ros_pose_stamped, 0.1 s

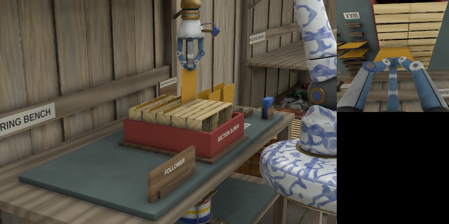R 487 31 1115, -1 1 -100, 54 84 1, 0, tips 0 -6 146, 6 4 146, -8 5 146. Base. Camera -204 1318 1373, 50 -82 -27, -86 -51 -1
pose: {position: {x: 0.4870, y: 0.0315, z: 1.1148}, orientation: {x: -0.282, y: -0.959, z: -0.006, w: 0.005}}
gripper: {position: 0.0000}
thumb: {thumb_x: 0.0000, thumb_y: -0.0063, thumb_z: 0.1465}
index: {index_x: 0.0065, index_y: 0.0037, index_z: 0.1460}
middle: {middle_x: -0.0081, middle_y: 0.0052, middle_z: 0.1465}
base: {forward: 0.0000, left: 0.0000, turn_left: 0.000}

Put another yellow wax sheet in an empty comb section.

pose: {position: {x: 0.4858, y: 0.0284, z: 1.1111}, orientation: {x: -0.282, y: -0.959, z: -0.006, w: 0.005}}
gripper: {position: 0.0004}
thumb: {thumb_x: 0.0000, thumb_y: 0.0026, thumb_z: 0.1419}
index: {index_x: -0.0039, index_y: -0.0022, index_z: 0.1398}
middle: {middle_x: 0.0030, middle_y: -0.0024, middle_z: 0.1398}
base: {forward: -0.0002, left: -0.0001, turn_left: 0.000}
